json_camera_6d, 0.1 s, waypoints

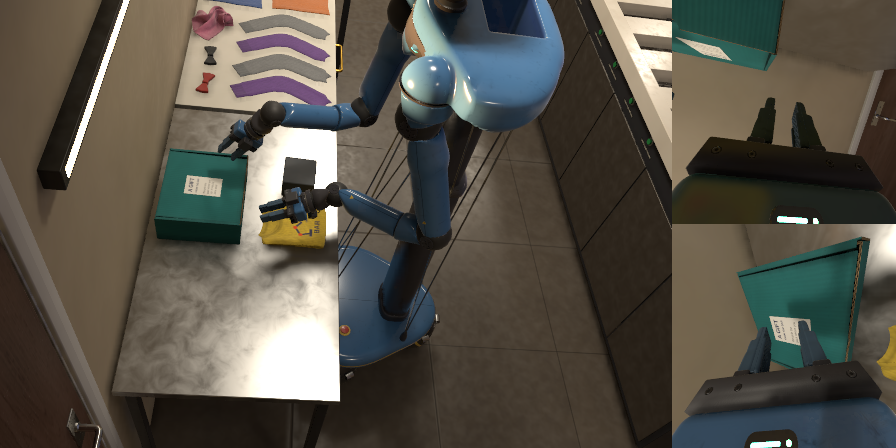R -342 -228 1962, -69 44 57, 72 43 55, 40. L -214 -32 1851, -97 25 8, 16 80 -58, 26. Base. Camera 1653, 13 -60 -79
{"right": {"position": [-0.342, -0.228, 1.962], "rotation": [0.006, -0.791, 0.611, 0.720, 0.428, 0.547], "gripper": 0.040}, "left": {"position": [-0.214, -0.032, 1.851], "rotation": [0.207, 0.552, 0.808, 0.159, 0.796, -0.584], "gripper": 0.026}, "base": [0.000, 0.000, 0.000]}

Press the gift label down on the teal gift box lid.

{"right": {"position": [-0.300, -0.248, 1.972], "rotation": [0.008, -0.792, 0.610, 0.716, 0.431, 0.550], "gripper": 0.040}, "left": {"position": [-0.214, -0.032, 1.851], "rotation": [0.205, 0.552, 0.808, 0.158, 0.796, -0.584], "gripper": 0.026}, "base": [0.001, 0.000, 0.000]}
